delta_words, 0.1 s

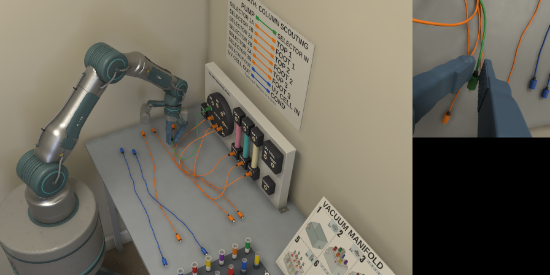R -144 1383 1451, -10 98 -18, -97 -13 -19, 11. Base. Camera 1451, 0 69 73, 100 0 0

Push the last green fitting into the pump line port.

R right 5 up 6 away 17 cw 9 tipright 2 close 9 B500500500
